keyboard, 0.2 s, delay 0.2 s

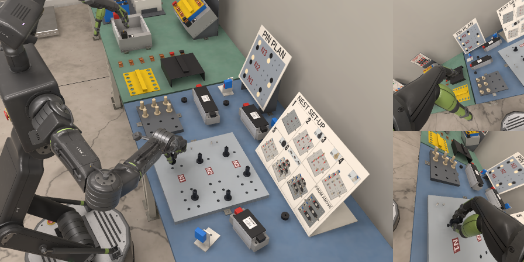R -96 1116 1036, 0 100 0, 28 0 96, 8, tips 15 35 124, 24 57 126, 6 59 125, -10 42 58, -22 41 52. L -307 739 1317, 0 100 0, -85 0 -53, 96, tips 15 12 123, 21 -106 124, 4 -106 125, -13 -107 122, -28 -104 102. Base. Camera 1174, 0 69 73, 100 0 0

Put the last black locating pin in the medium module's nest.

R> x8
